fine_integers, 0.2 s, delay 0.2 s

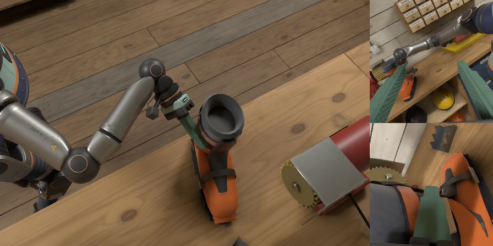R 478 -561 214, 20 -81 -55, -38 45 -81, 0. L 385 84 392, -35 -93 -7, -87 35 -36, 80. Camera 140 -890 1130, 31 38 -87, 85 -53 7
47762,-56065,21443,6867,-26681,14847,0,38550,8439,39156,7330,-16244,11834,8000

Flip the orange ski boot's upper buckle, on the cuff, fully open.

47676,-55823,20341,10819,-24097,13466,31,38863,8109,39095,7368,-16242,11791,8000
